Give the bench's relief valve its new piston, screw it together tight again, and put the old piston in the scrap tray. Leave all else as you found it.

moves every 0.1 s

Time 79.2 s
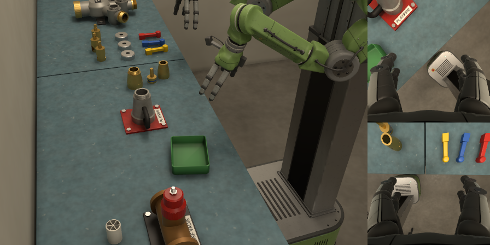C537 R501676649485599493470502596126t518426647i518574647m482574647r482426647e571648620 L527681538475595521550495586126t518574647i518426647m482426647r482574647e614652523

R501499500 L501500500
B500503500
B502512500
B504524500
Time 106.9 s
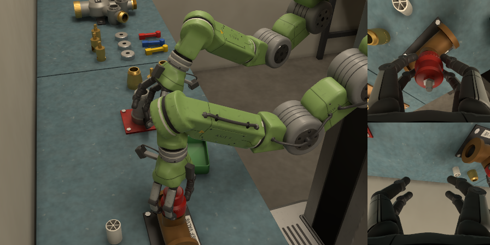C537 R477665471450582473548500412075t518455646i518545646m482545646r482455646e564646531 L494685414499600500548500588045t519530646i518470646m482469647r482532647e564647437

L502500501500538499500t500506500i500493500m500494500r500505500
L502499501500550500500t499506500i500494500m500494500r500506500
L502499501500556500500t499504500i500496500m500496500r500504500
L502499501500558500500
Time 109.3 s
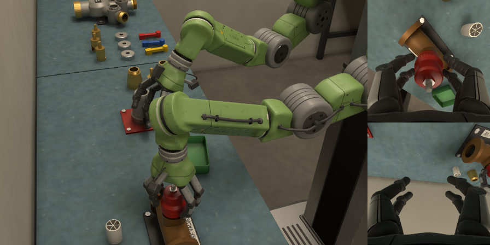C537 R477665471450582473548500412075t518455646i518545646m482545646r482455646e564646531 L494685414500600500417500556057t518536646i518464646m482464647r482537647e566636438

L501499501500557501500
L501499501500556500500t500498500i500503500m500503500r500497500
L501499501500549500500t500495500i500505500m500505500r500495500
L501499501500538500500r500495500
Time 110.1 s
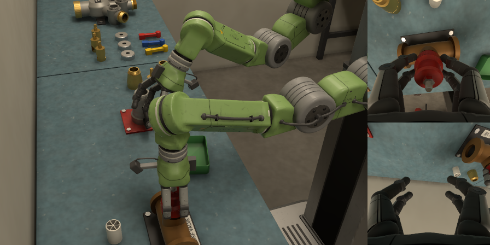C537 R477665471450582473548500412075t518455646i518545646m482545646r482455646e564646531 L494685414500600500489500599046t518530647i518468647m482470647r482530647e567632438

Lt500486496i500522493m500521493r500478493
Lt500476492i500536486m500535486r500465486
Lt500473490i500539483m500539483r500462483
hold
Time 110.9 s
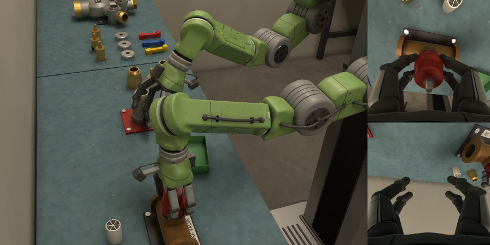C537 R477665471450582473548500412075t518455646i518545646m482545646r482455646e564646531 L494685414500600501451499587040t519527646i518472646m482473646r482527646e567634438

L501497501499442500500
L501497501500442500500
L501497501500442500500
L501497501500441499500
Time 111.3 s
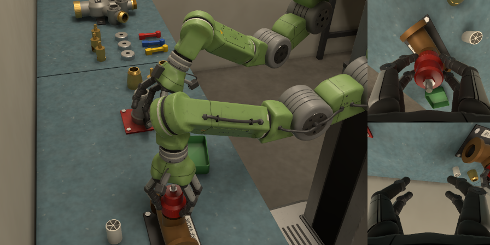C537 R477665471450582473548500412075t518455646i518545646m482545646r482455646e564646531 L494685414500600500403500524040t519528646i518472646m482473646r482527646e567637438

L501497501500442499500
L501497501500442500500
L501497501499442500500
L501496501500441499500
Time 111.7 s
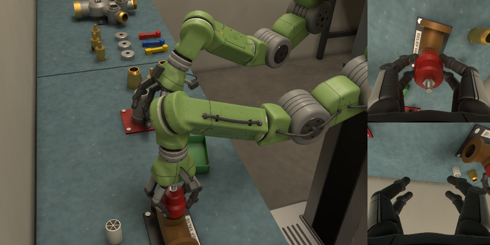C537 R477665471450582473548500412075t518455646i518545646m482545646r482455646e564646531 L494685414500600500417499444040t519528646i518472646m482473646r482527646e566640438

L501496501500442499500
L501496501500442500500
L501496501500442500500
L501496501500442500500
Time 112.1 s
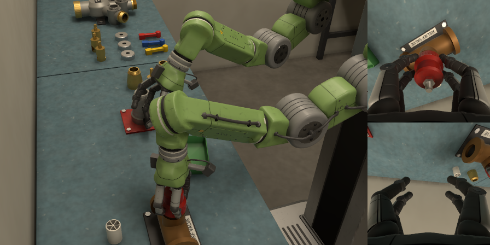C537 R477665471450582473548500412075t518455646i518545646m482545646r482455646e564646531 L494685414500600500484500401039t519527646i518472646m482473646r482527646e565643438

L501496501500442500500
L501496501500442500500
L501496501501442500500
L501496501501442500500
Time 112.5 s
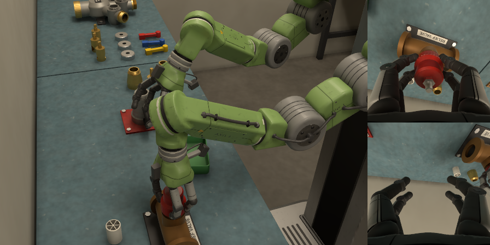C537 R477665471450582473548500412075t518455646i518545646m482545646r482455646e564646531 L494685414500600500561500421039t519528646i518472646m482473646r482527646e565644438

L501495501501442500500
L501495501500442500500
L501495501500442500500
L502495501500442501500
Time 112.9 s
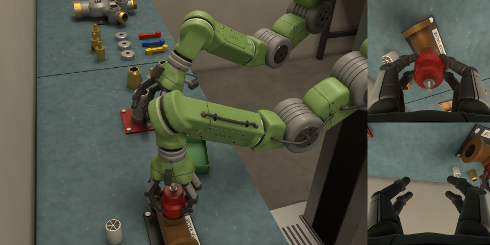C537 R477665471450582473548500412075t518455646i518545646m482545646r482455646e564646531 L494685414501600500600499491039t519527646i518472646m482473646r482527646e564646437

L501495501500442501500
L501495501500442500500
L501495501500442500500
L502498501500441500500i501537483m501536484r501463483
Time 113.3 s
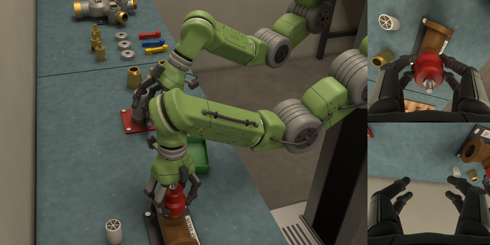C537 R477665471450582473548500412075t518455646i518545646m482545646r482455646e564646531 L494684414500600500575500567039t519527646i518472646m482473646r482527646e563646437

L502499501500445500500i501537483m501536484r501463483
L502497501500465500500i501537483m501536484r501463483
L502496501500486500500i501537483m501536484r501463483
Li501537484m501536485r501463484
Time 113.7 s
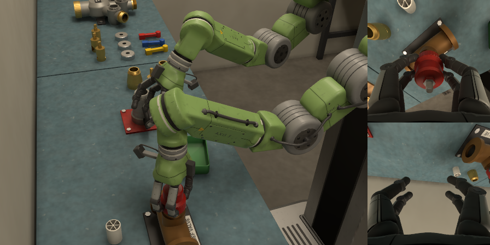C537 R477665471450582473548500412075t518455646i518545646m482545646r482455646e564646531 L494683414500600500541500591039t519527646i518472646m482473646r482527646e563647437

Li501537484m501536485r501463484
L502497501i501537483m501536484r501463483
Li501537483m501536484r501463483
Li502537484m502536485r502463484
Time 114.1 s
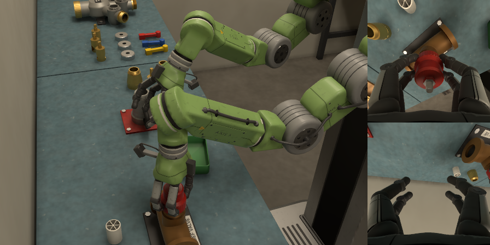C537 R477665471450582473548500412075t518455646i518545646m482545646r482455646e564646531 L494683414500600500541500591039t519527646i518472646m482473646r482527646e563647437

Rt500503500i500497500m500497500r500503500 L501498501i502537484m502536485r502463484
Rt500509500i500491500m500491500r500509500 L501490501i502537484m502536485r502463484
Rt500512500i500488500m500488500r500512500 L501482501i502537484m502536485r502463484
R503499494500499500500t500512500i500488500m500488500r500512500 L501474500i502537484m502536485r502463484
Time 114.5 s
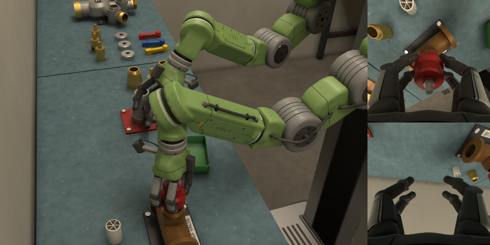C537 R477665471450582473548500412056t518465646i518536646m482536646r482464646e564646531 L494679414500600500541500591039t520527646i518473646m482473646r482527646e563645437

R506499483500497501500t500511500i500488500m500488500r500512500 L502470500t498475490i502536484m502535485r502463484
R510499470499495501500t500505499i500492499m500492499r500508499 L507467495498500502500i502536484m502535485r502463484
R512500460499493501500t500501500i500499500m500499500r500501500 L513469488496500505500i502536484m502535485r502463484
R514501453500492500500t500501500i500499500m500499500r500501500 L520475478494500508500i502536484m502535485r502463484
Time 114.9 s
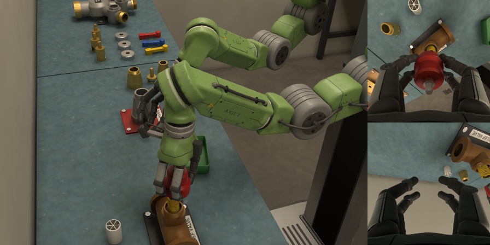C537 R480665458452582469555500416041t518472646i518528646m482528646r482472646e563646526 L497667410496600497541505591039t520527646i518473646m482473646r482527646e565636437

R515500449500491500500t500510498i500486497m500486497r500514497 L526482469491500511500i502536484m502535485r502463484
R515499447499491501500t500502500i500498500m500498500r500502500 L531489463490500513500i502536484m502535485r502463484e533523496
R515500447499491501500 L533493461489500513500i502536484m502535485r502463484
R515500448499491501500 L533495462489500513500i502536484m502535485r502463484
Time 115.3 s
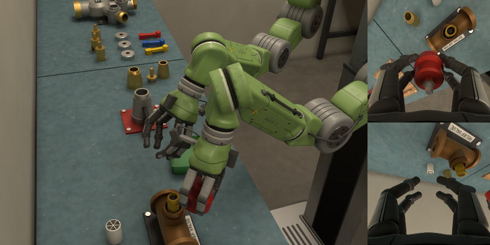C537 R486666436455582463564501423034t518475646i518525646m482525646r482475646e560643516 L509663395478596483538525589039t520527646i518473646m482473646r482527646e578644436

R515500448499491500500 L533496463489500513500i502536484m502535485r502463484
R513500452498491500500 L530498466489500512500i502536484m502535485r502463484
R512500458498492500500 L526498470490500510500i502536484m502535485r502463484
R509502468499494501500 L520498478493500508500i503536484m503535485r503463484
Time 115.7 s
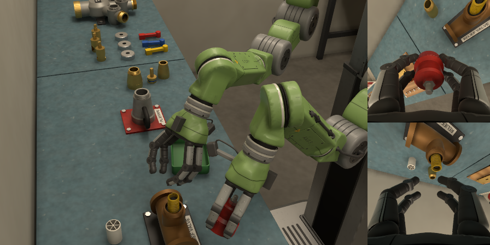C537 R491666416460581458573500431036t518474646i518526646m482526646r482474646e558638505 L520662380462588470533543584039t520527646i518473646m482473646r482527646e591655435

R507504478499496501500 L515497484495500506500i503536484m503535485r503463484
R504503489499497500500 L509498492497499503500i503536484m503535485r503463484
R502501497 L504498498i503536484m503535485r503463484
Li503536484m503535485r503463484
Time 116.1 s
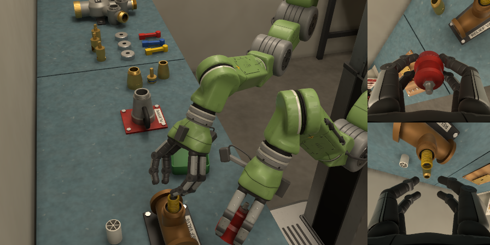C537 R493667411461581456575500434036t518474646i518526646m482526646r482474646e558636502 L523662377459585467531547583039t520527646i518473646m482473646r482527646e595658435

Li503536484m503535485r503463484
Li503536484m503535485r503463484
Li503536484m503535485r503463484
Li503536484m503535485r503463484
L501499501i503536484m503535485r503463484
Li503536484m503535485r503463484
Li503536484m503535485r503463484
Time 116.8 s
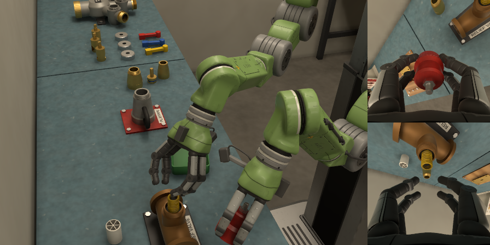C537 R493668411461581456575500434036t518474646i518526646m482526646r482474646e558637502 L523662377459585467531547583039t520527646i518473646m482473646r482527646e595658435

Li503536484m503535485r503463484
Li503536484m503535485r503463484
R501501502 Li503536484m503535485r503463484
R500508502 Li504536484m504535485r504463484
R500516502e501503502 Li504536484m504535485r504463484
R500519502e502503502 Li504536484m504535485r504463484
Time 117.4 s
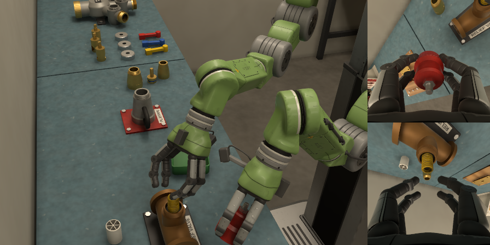C537 R492671411461581456575500434036t518474646i518526646m482526646r482474646e558637502 L523662377459585467531547583039t520527646i518473646m482473646r482527646e595658435

R501518502t500503500i500497500m500497500r500503500 Li504536484m504535485r504463484
R501516502t500504500i500496500m500496500r500504500 Li504536484m504535485r504463484
R501512502t500504500 Li504536484m504535485r504463484
R501506502t500504500i500496500m500496500r500504500 Li504536484m504535485r504463484
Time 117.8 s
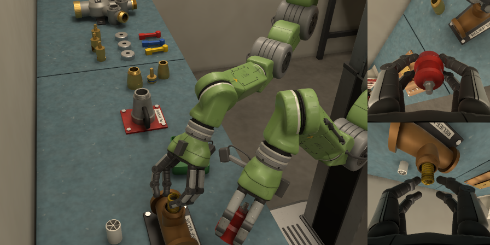C537 R492678412461581456575500434031t518477646i518524646m482524646r482477646e559639503 L523662377459585467531547583039t520527646i518473646m482473646r482527646e595658436

Rt500504500i500496500m500496500r500504500 Li504536484m504535485r504463484
R501499501500501500500t500504500i500496500m500496500r500504500 Li504536484m504535485r504463484
R501499501t500499500i500501500m500496500r500504500 Li504536484m504535485r504463484
Rm500496500r500504500 Li504536484m504535485r504463484
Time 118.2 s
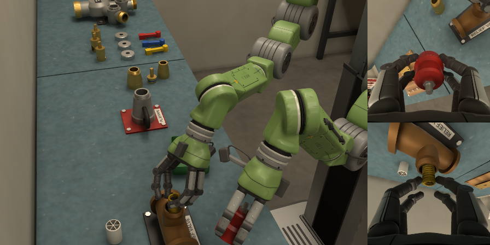C537 R492679412461581456574500433025t518480647i518521647m482519646r482481646e559639503 L523662377459585467531547583039t520527646i518473646m482473646r482527646e595658436

Rm500496500r500504500 Li504536484m504535485r504463484
Rm500496500r500504500 Li504536484m504535485r504463484
Rm500496500r500504500 Lt497475490i504536484m504535485r504463484
Rm500496500r500504500 Li504536484m504535485r504463484
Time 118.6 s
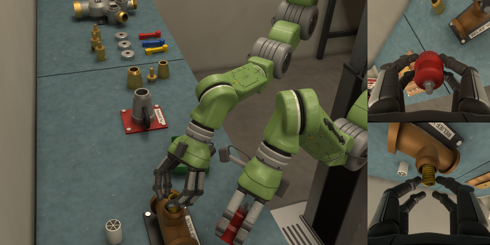C537 R492679412461581456574500433028t518479646i518522646m482515646r482485646e559640503 L523662377459585467531547583039t520527646i518473646m482473646r482527646e595658436

Rm500496500r500504500 Lt498475490i504536484m505535485r505463484
Rm500496500r500504500 Li505536484m505535485r505463484
Rm500496500r500504500 Li505536484m505536485r505463484
Rm500496500r500504500 Li505536484m505535485r505463484
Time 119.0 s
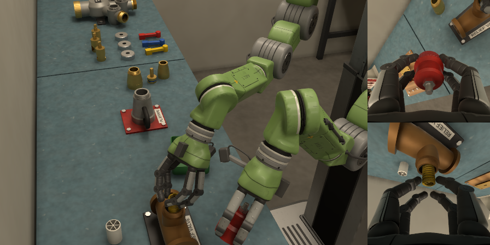C537 R492679412461581456574500433028t518479646i518522646m482509646r482491646e559640503 L523662377459585467531547583039t519527646i518473646m482473646r482527646e595658436

Rm500496500r500504500 Li505536484m505535485r505463484
Rm500496500r500504500 Li505536484m505536485r505463484
Rt500503499i500495499m500496498r500504498 Li505536484m505536485r505463484
Rt500501500i500500501m500499500r500501500 Li505536484m505536485r505463484
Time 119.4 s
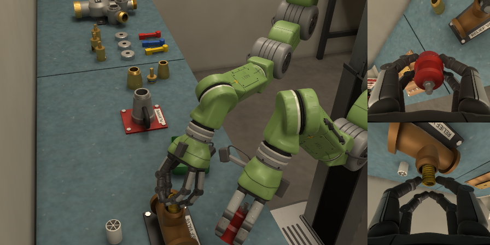C537 R492679412461581456574500433025t518480646i518521646m482507646r482493646e559640503 L523662377459585467531547583039t519527646i518473646m482473646r482527646e595658436

Rt500504501i500496501m500497500r500503500 Li505536484m505536485r505463484
Rt500502500i500497499m500495498r500505498 Li505536484m505536485r505463484
Rt500505498i500490496m500490495r500510495 Li505536484m505536485r505463484
Rt500509496i500485494m500485492r500515492 Li505536484m505536485r505463484
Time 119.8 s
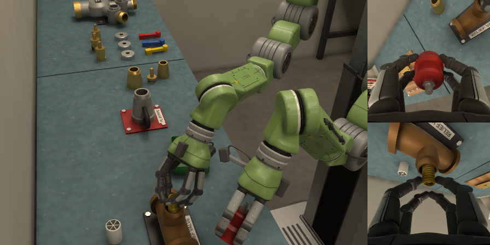C537 R492679412461581456574500433023t518480646i518519646m482506646r482494646e559640503 L523662377459585467531547583039t519527646i518473646m482473646r482527646e595658436

Ri500487495 Li505536484m505536485r505463484
Rt500510497i500487496m500485493r500515493 Li505536484m505536485r505463484
Li505536484m505536485r505463484
Li505536484m505536485r505463484
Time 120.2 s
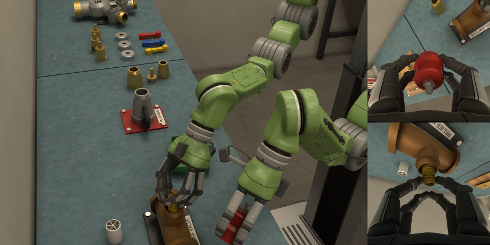C537 R492679412461581456574500433022t518482646i518520646m482505646r482495646e559640503 L523662377459585467531547583039t519527646i518473646m482473646r482527646e595658436

Li505536484m505536485r505463484
Li505536484m505536485r505463484
R501496502 Li505536484m505536485r505463484
R501486502 Li505536484m505536485r505463484
R502476502 Li505536484m505536485r505463484
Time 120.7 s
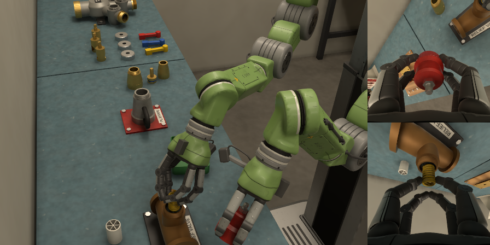C537 R492676412461581456574500433022t518482646i518520646m482505646r482495646e559639503 L523662377459585467531547583039t519527646i518473646m482473646r482527646e595658436

R504470504 Li505536484m505536485r505463484
R510475508500499500500 Li505536484m505536485r505463484
R522491518500498500500 Li505536484m505536485r505463484
R533509527500497500500 Li505536484m505536485r505463484
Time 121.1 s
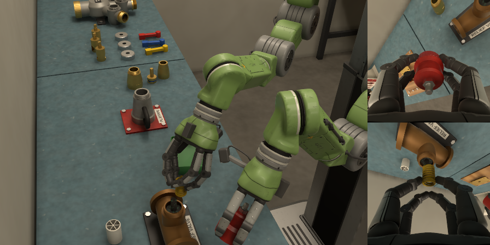C537 R498669416461581455576500434022t518482646i518520646m482505646r482495646e561639506 L523662377459585467531547583039t519527646i518473646m482473646r482527646e595658436

R540520533500497500500 Lt498475490i505536484m505536485r505463484
R541523533500497500500 Li505536484m505536485r505463484
R539528532500497500500 Li505536484m505536485r505463484
R535532528500497500500 Li505536484m506536485r505463484
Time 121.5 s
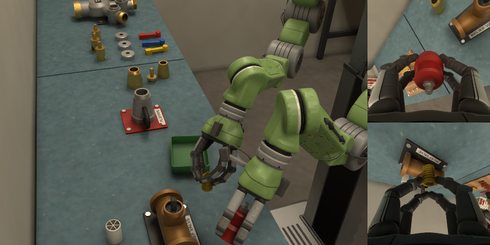C537 R514679429463580453578500438022t518482646i518520646m482505646r482495646e572650521 L523662377459585467531547583039t519527646i518473646m482473646r482527646e595658435

R526539521 Li505536484m506536485r505463484
R516543513501498500500 Li505536484m506536485r506463484
R508543507 Li506536484m506536485r506463484
R503538503 Li506536484m506536485r506463484
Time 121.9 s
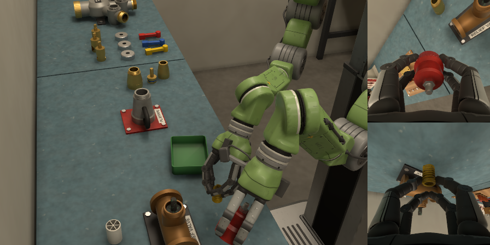C537 R520696434464581453580501440022t518482646i518520646m482505646r482495646e578657530 L523662377459585467531547583039t519527646i518473646m482473646r482527646e595658435

R501529501 Li506536484m506536485r506463484
R501520501 Li506536484m506536485r506463484
R501514502 Li506536484m506536485r506463484
R501510502499500500500t500506498i500491498m500490496r500510496 Li506536484m506536485r506463484
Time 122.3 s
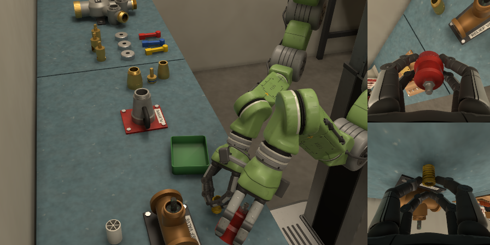C537 R520705433464581453580501440022t518482646i518520646m482506646r482495646e579659531 L523662377459585467531547583039t519527646i518473646m482473646r482527646e595658435

R501506502t500501499i500498499m500498499r500502499 Li506536484m506536485r506463484
Rt500499500i500501500m500501500r500499500 Li506536484m506536485r506463484
Rt500499500i500501500m500501500r500499500 Li506536484m506536485r506463484
Rt500498500i500502500m500502500r500498500 Li506536484m506536485r506463484
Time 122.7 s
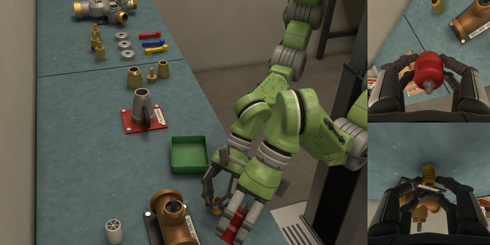C537 R520706434464581453580500440026t518480646i518522647m482507647r482493647e579660531 L523662377459585467531547583039t519527646i518473646m482473646r482527646e595658435

Rt500497500i500502500m500502500r500498500 Li506536484m506536485r506463484
Rt500493500i500507500m500509500r500491500 Li506536484m506536485r506463484
Rt500491500i500509500m500518500r500482500 Li506536484m506536485r506463484
Rt500494500i500507500m500517500r500483500 Li506536484m506536485r506463484
